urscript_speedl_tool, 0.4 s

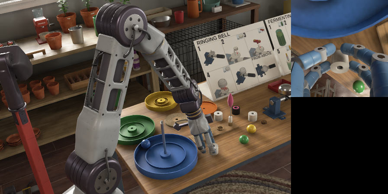R 139 805 1043, 27 96 -3, 9 0 100, 7, tips 18 -13 143, 18 10 141, -18 23 146, -18 -23 146. Base. Camera 835, -6 48 88, 99 12 0

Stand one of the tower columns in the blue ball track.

speedl(in_tool([0.047, -0.005, -0.241, 0.10, -0.01, 0.37]), a=5)
rq_move(242)
set_thumb([0.000, 0.000, 0.000])
set_index([0.000, 0.000, 0.000])
set_middle([0.000, 0.000, 0.000])
set_ring([0.000, 0.000, 0.000])
set_base([0.000, 0.000, 0.000])
